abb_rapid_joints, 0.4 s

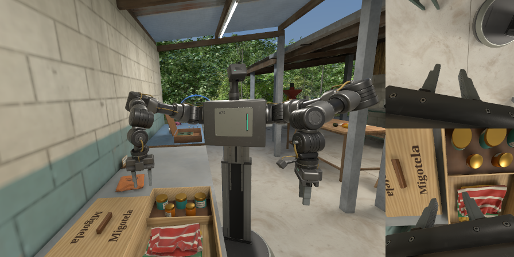R joints 113 38 -122 90 -73 18 113, 566 -349 229, -1 0 -100, -45 90 0, 51. L joints 111 36 -117 107 -71 12 69, 513 279 211, 0 0 -100, -100 -1 0, 38. Torso joints 775. Base. Camera 1193 90 602, -94 -30 -19, -29 95 -5
T_ROB_R: MoveAbsJ [112.8,37.7,-121.8,89.8,-72.9,18.3,113.3], vmax, fine, tool0;
T_ROB_R: g_MoveTo 50.9;
T_ROB_L: MoveAbsJ [111.0,36.1,-117.2,106.9,-71.4,11.8,69.1], vmax, fine, tool0;
T_ROB_L: g_MoveTo 38.0;
Set_torso [774.8];
Set_base [0.0,0.0,0.0];

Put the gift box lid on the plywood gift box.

T_ROB_R: MoveAbsJ [111.3,41.5,-127.3,80.5,-70.4,19.1,104.7], vmax, fine, tool0;
T_ROB_L: MoveAbsJ [111.1,36.1,-117.2,106.9,-71.5,11.9,69.1], vmax, fine, tool0;
Set_torso [773.5];
Set_base [-0.2,0.0,0.0];
